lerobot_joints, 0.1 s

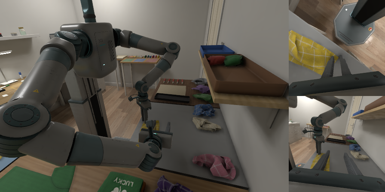R joints 55 65 -91 94 -15 53 -117, 500 -232 935, 0 96 -26, 100 0 0, 60. L joints 79 3 -129 118 -124 62 -8, 345 -21 773, 2 -2 -100, -70 71 -3, 22. Torso joints 792. Camera 591 -768 1377, -27 85 -46, 96 28 -5
{"right_j1.pos": 55.3, "right_j2.pos": 64.9, "right_j3.pos": -90.8, "right_j4.pos": 93.8, "right_j5.pos": -15.0, "right_j6.pos": 52.9, "right_j7.pos": -117.4, "right_grip.pos": 46, "left_j1.pos": 78.7, "left_j2.pos": 2.9, "left_j3.pos": -129.0, "left_j4.pos": 117.6, "left_j5.pos": -123.6, "left_j6.pos": 62.2, "left_j7.pos": -7.7, "left_grip.pos": 17, "t1.pos": 792.4}

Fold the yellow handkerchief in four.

{"right_j1.pos": 55.4, "right_j2.pos": 64.9, "right_j3.pos": -90.8, "right_j4.pos": 93.8, "right_j5.pos": -15.0, "right_j6.pos": 52.9, "right_j7.pos": -117.4, "right_grip.pos": 46, "left_j1.pos": 78.6, "left_j2.pos": 2.7, "left_j3.pos": -129.1, "left_j4.pos": 116.9, "left_j5.pos": -123.3, "left_j6.pos": 61.9, "left_j7.pos": -8.2, "left_grip.pos": 14, "t1.pos": 792.2}
